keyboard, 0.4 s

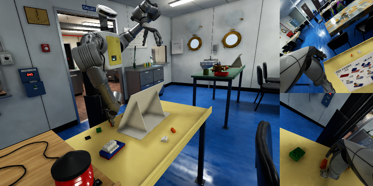R -240 450 894, -2 100 2, -51 -3 86, 29, tips 13 19 134, 16 82 135, 7 47 80, -11 43 72. L 81 -65 1039, -7 99 8, -86 -10 51, 104, tips 9 10 133, 25 -112 135, 6 -113 135, -11 -113 131. Base. Camera 477, -2 27 96, 100 8 0

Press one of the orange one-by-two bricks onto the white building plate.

R> d1 f4 x1 thumb 1 2 0 index 0 -2 0
